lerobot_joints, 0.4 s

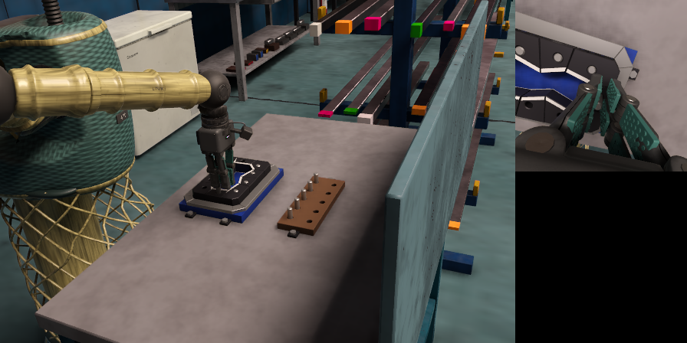R joints 125 53 55 126 -77 -74 74, 590 -215 89, 0 -1 -100, -16 -99 1, 10. Torso joints 581. Base. Camera 1035 -1237 687, -29 84 -47, 95 29 -8
{"j1.pos": 125.2, "j2.pos": 52.6, "j3.pos": 55.0, "j4.pos": 125.7, "j5.pos": -76.6, "j6.pos": -74.0, "j7.pos": 74.0, "grip.pos": 9, "t1.pos": 580.9, "forward.pos": 0.0, "left.pos": 0.0, "turn_left.pos": 0.0}

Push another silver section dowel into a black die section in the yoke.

{"j1.pos": 123.0, "j2.pos": 53.0, "j3.pos": 54.7, "j4.pos": 126.1, "j5.pos": -79.0, "j6.pos": -72.5, "j7.pos": 74.1, "grip.pos": 18, "t1.pos": 580.4, "forward.pos": 0.0, "left.pos": 0.0, "turn_left.pos": 0.0}
